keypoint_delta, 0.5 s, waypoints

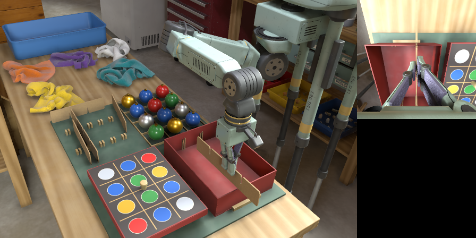R 153 619 669, 0 100 -2, -86 -1 -52, 2. Base. Camera 751, 1 58 82, 100 -2 0

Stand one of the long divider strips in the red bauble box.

R500558498496501502504501507 B500500500
